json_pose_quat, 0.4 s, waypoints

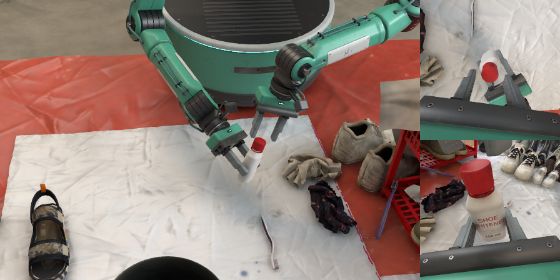R 637 -75 144, 74 55 -39, 67 -67 33, 47. L 620 -42 248, 18 -29 -94, 2 -95 30, 48. Camera 1734 -335 1335, -71 10 -70, 11 99 3
{"right": {"position": [0.637, -0.075, 0.144], "rotation": [0.076, -0.732, -0.400, -0.546], "gripper": 0.047}, "left": {"position": [0.620, -0.042, 0.248], "rotation": [0.150, 0.984, 0.024, 0.089], "gripper": 0.048}}

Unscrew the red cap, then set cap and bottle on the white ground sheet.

{"right": {"gripper": 0.042}, "left": {"position": [0.624, -0.052, 0.220]}}
